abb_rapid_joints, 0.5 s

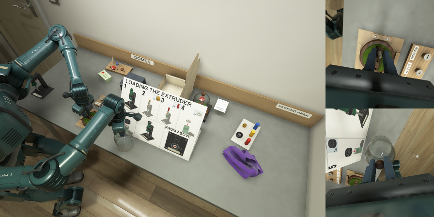R joints 101 12 -92 65 -79 94 -126, 543 -41 156, -2 1 -100, 0 -100 -1, 20. L joints 114 37 -121 121 -73 76 40, 337 160 58, -17 11 -98, 57 82 0, 18. Torso joints 308. Base. Camera 658 -515 939, 9 59 -80, 99 -14 0
T_ROB_R: MoveAbsJ [100.6,11.7,-92.2,64.9,-79.3,94.4,-126.5], vmax, fine, tool0;
T_ROB_R: g_MoveTo 20.0;
T_ROB_L: MoveAbsJ [113.6,37.2,-120.9,121.1,-73.4,75.7,39.8], vmax, fine, tool0;
T_ROB_L: g_MoveTo 18.4;
Set_torso [307.6];
Set_base [0.0,0.0,0.0];

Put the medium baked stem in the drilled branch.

T_ROB_R: MoveAbsJ [100.7,11.7,-92.2,64.9,-79.3,94.4,-126.5], vmax, fine, tool0;
T_ROB_R: g_MoveTo 0.0;
T_ROB_L: MoveAbsJ [116.1,38.3,-118.9,121.6,-70.4,78.4,39.0], vmax, fine, tool0;
T_ROB_L: g_MoveTo 20.0;
Set_base [0.0,0.2,0.0];
